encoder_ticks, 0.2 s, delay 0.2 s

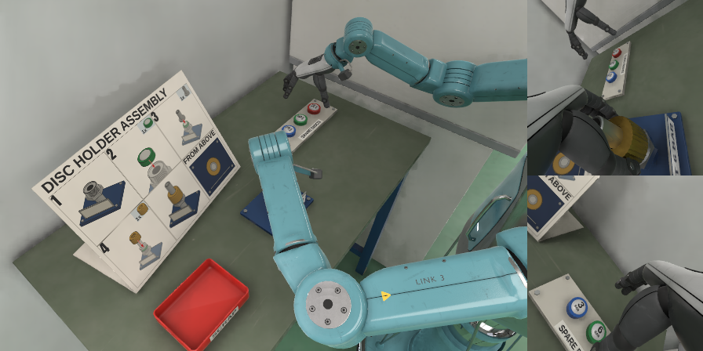R joints 61 9 -33 75 24 -82 18, 643 -106 982, 0 0 -100, 98 22 0, 96, tips 15 -12 123, 21 106 124, 4 106 125. L joints 66 42 -60 91 78 -63 -16, 545 166 954, 0 0 -100, -55 83 0, 55, tips 15 -11 125, 21 -81 126, 4 -80 126. Torso joints 326. Camera 232 637 1607, 40 -53 -75, -80 -60 0
2741,2146,1669,2897,2317,1114,2254,96,15,-12,123,21,106,124,4,106,125,2802,2528,1368,3087,2937,1329,1861,55,15,-11,125,21,-81,126,4,-80,126,326

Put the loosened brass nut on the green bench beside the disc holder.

2740,2146,1669,2897,2318,1114,2254,96,15,-12,123,21,106,124,4,106,125,2782,2546,1360,3195,2727,1320,2224,37,17,-41,119,20,-63,123,4,-70,123,326
